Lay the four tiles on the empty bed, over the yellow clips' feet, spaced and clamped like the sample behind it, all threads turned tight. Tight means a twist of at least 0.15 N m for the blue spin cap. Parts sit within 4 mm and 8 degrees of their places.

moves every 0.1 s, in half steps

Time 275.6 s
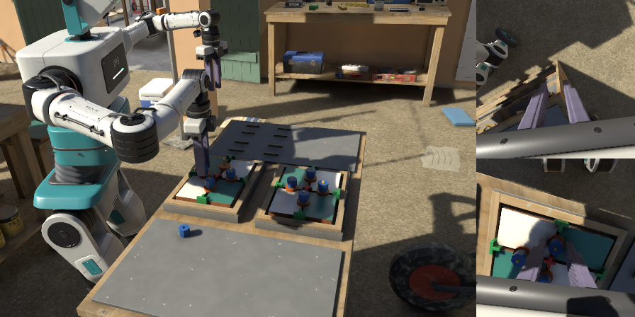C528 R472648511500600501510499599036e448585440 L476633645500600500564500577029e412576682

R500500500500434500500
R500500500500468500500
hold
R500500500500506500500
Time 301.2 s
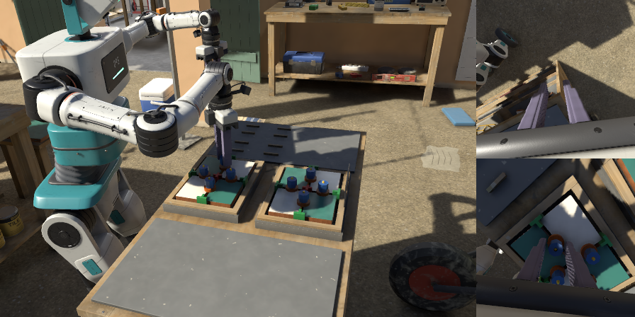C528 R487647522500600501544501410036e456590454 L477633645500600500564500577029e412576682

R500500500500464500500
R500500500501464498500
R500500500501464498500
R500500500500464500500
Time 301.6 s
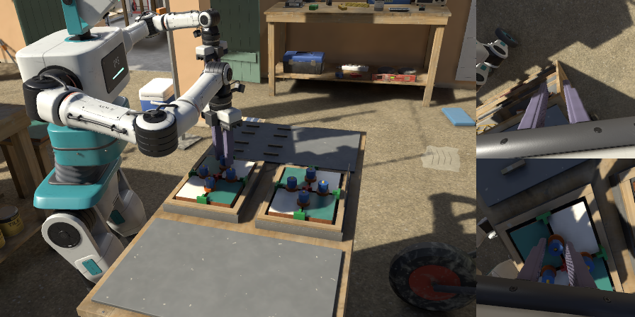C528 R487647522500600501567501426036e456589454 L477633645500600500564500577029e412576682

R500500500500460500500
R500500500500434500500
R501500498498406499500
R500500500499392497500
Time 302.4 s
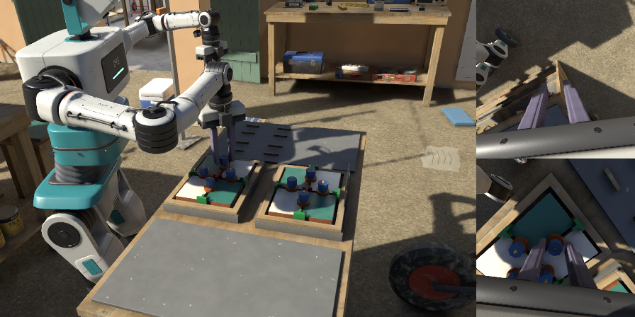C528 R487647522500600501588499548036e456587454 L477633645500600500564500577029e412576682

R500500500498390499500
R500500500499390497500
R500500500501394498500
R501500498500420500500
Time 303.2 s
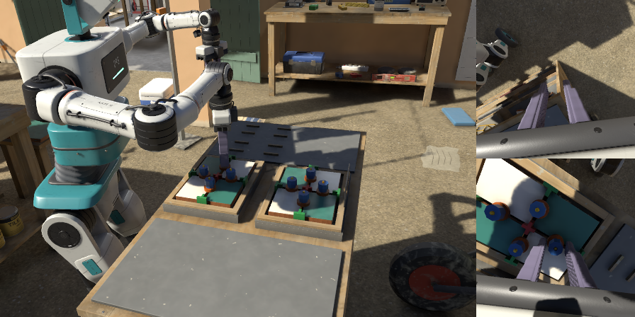C528 R487647522500600501490499599036e456586453 L477633645500600500564500577029e412576682

R500500500500458500500
R500500500498434499500
R500500500499412497464
R500500500501434498500
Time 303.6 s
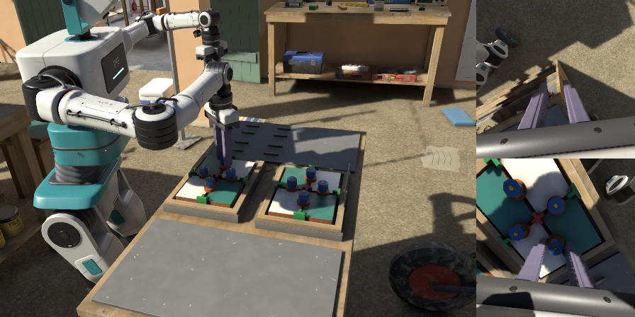C528 R487647522500600501445499583036e456585453 L477633645500600500564500577029e412576682

R500500500500470500500
R500500500500488500500
R500500500500490500500
R500500500500490500500
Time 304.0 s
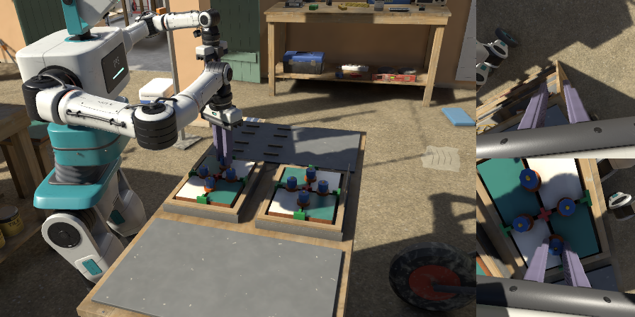C528 R487647522500600501432499573025e456585453 L477633645500600500564500577029e412576682

R500500500500492500500
R500500500500494500500
R500500500500500500500
R500500500500516500500
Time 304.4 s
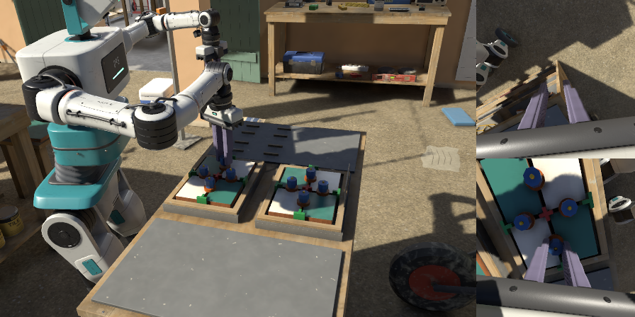C528 R487647522500600501429499570025e456585453 L477633645500600500564500577029e412576682

R500500500500530500500
R500500500500536500500
R500500500500536500500
R500500500500536500500
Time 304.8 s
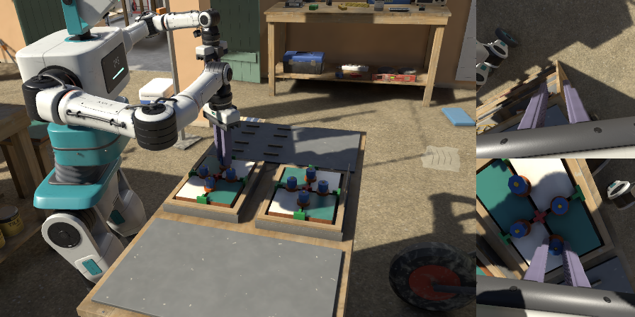C528 R487647522500600501448499586025e456585453 L477633645500600500564500577029e412576682

R500500500500542500500
R500500500501568503500
R500500500501594503500
R499500502500608500500
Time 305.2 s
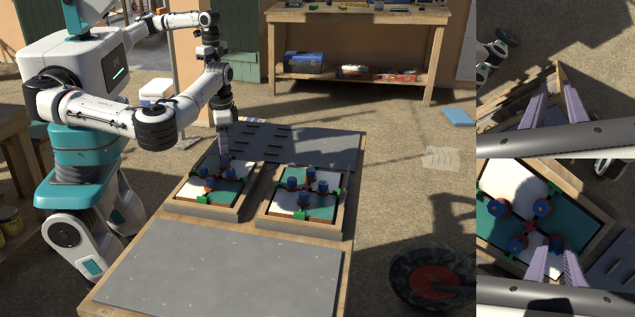C528 R487647522500600501496499600025e456586453 L477633645500600500564500577029e412576682

R499500502500610500500
R499500502502610501500e500498500
R501500503502612501500
R502500501502612501500
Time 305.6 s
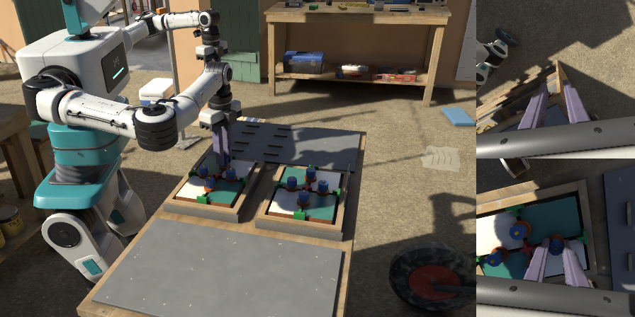C528 R487647522500600500572500570025e456586454 L477633645500600500564500577029e412576682

R502500501502610501500
R500500500502610501500
R500500500500612500500
R500500500500612500500
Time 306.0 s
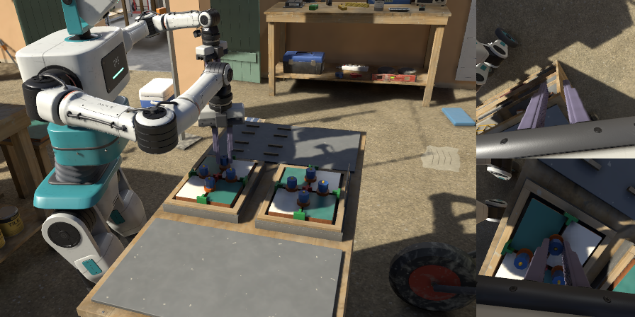C528 R487647522500600501600500493024e456588454 L477633645500600500564500577029e412576682

R500500500500610500500
R500500500502610501500
R500500500502610501500
R500500500499610502500
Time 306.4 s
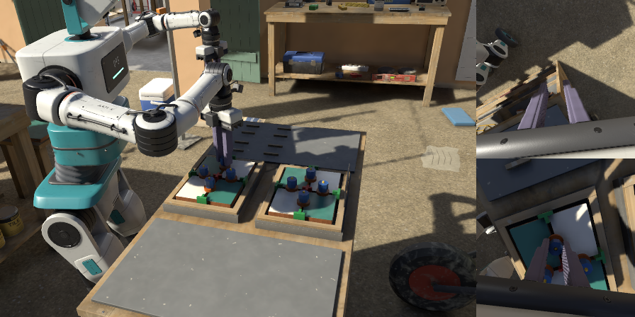C528 R487647522500600501562501421024e456589453 L477633645500600500564500577029e412576682

R501500503499612502500
R501500503502612501500
R502500501502610501500
R502500501502610501500
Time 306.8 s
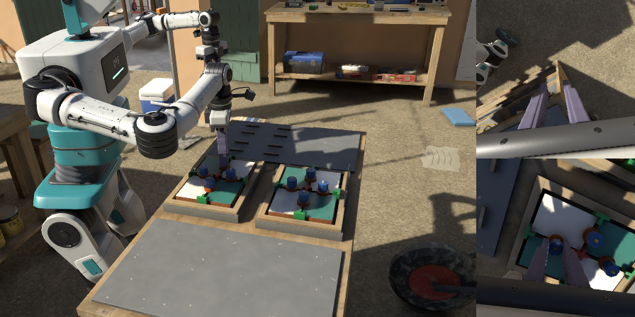C528 R487647522500600501483501401024e456591454 L476633645500600500564500577029e412576682

R502500501502610501500
R501500503502612501500
R501500503502612501500
R502500501502610501500
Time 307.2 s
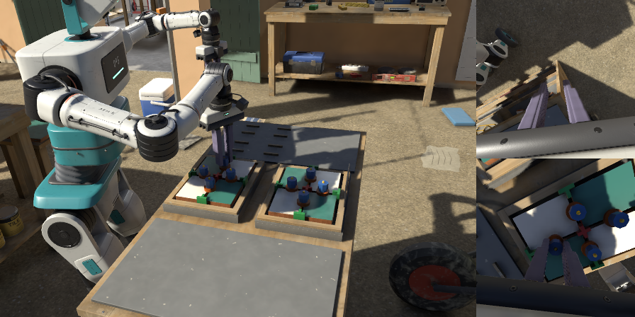C528 R487648522500600500415500447024e456593455 L477633645500600500564500577029e412576682

R502500501502604501512
R502500501500580500500
R502500501500550500500
R502500501503524499500
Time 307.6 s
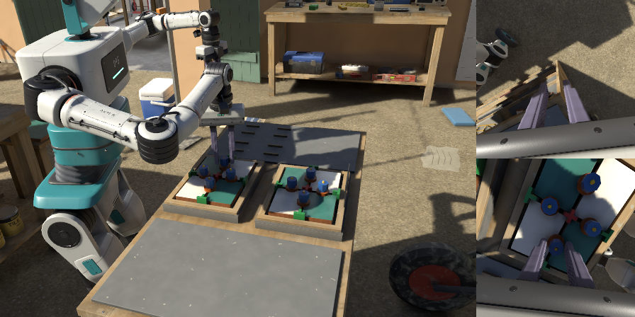C528 R487648522500600500400500504036e456595455 L477633645500600500564500577029e412576682

hold
R498500499500500500500
hold
hold
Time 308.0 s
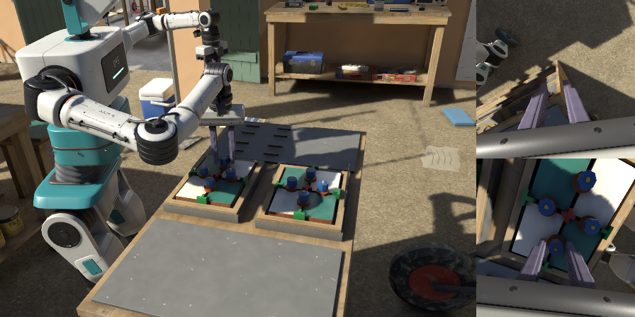C528 R487648522500600501400500508036e455595455 L477633645500600500564500577029e412576682

hold
R500500500500454500500
R500500500500408500500
R500500500501390498500
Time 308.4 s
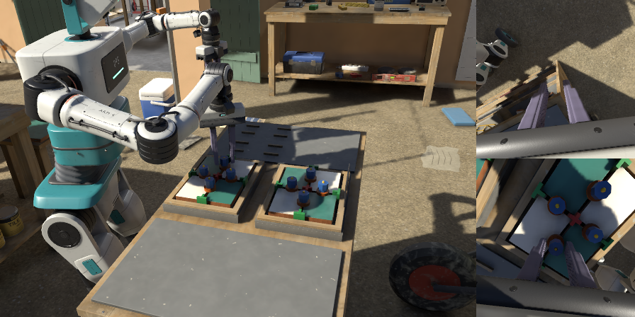C528 R487648522500600501403500474036e456594455 L477633645500600500564500577029e412576682

R500500500501390498500
R500500500499390497500
R500500500498390499500
R500500500500388500500
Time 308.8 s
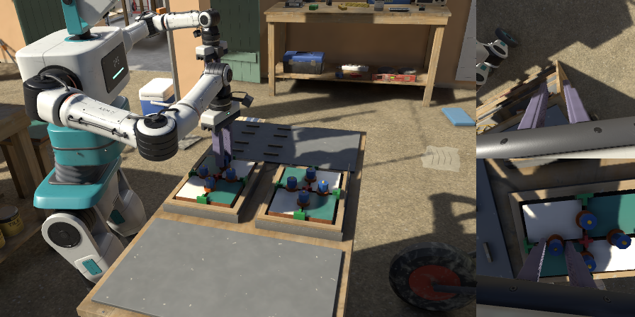C528 R487648522500600501455500411036e456592454 L477633645500600500564500577029e412576682

R500500500501388498500
R500500500501390498500
R500500500500390500500
R502500501500390500500
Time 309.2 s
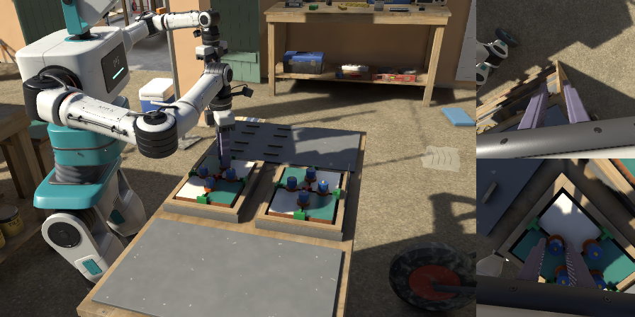C528 R487648522500600501536501407036e456590454 L477633645500600500564500577029e412576682

R500500500501390498500
R500500500501390498500
R500500500499388497500
R500500500498388499500
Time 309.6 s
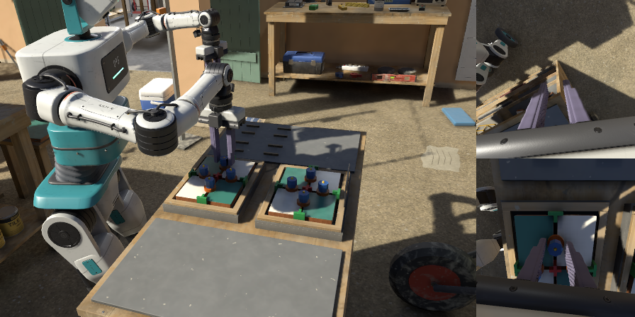C528 R487648522500600501594500465036e456589454 L477633645500600500564500577029e412576682

R500500500500390500500
R500500500500390500500
R501500498501390498500
R500500500501390498500
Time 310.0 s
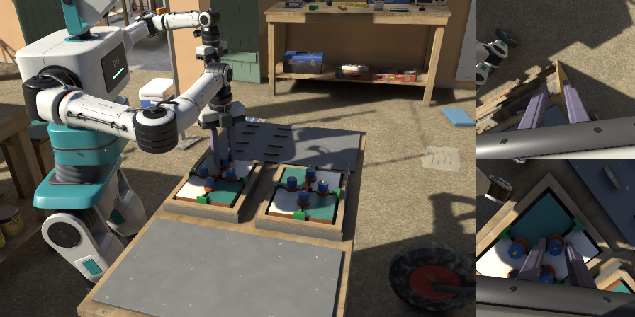C528 R487648522500600501589499546036e456587453 L477633645500600500564500577029e412576682

R500500500500390500500
R500500500498388499500
R500500500498388499500
R500500500500390500500
